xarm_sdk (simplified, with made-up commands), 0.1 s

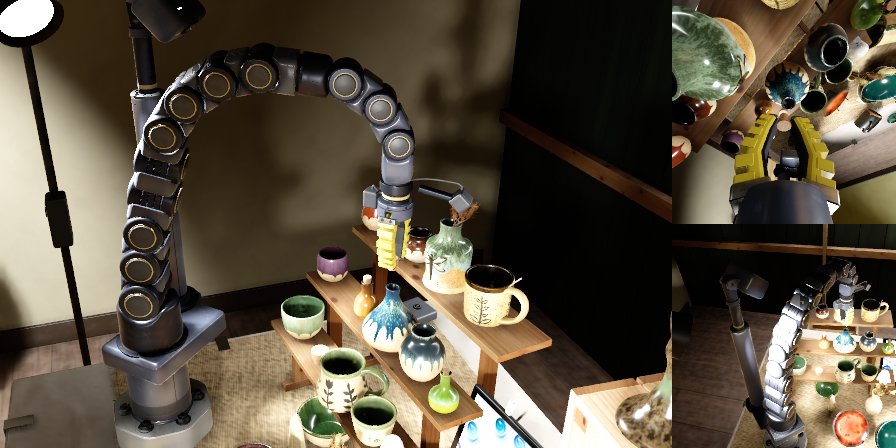R 355 141 362, 0 -1 -100, 0 -100 1, 14. Camera 703 -702 864, -42 79 -45, 89 47 0
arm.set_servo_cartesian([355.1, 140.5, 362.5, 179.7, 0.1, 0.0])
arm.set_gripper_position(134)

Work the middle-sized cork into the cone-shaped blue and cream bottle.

arm.set_servo_cartesian([360.7, 134.4, 354.7, 179.7, 0.2, 0.1])
arm.set_gripper_position(107)
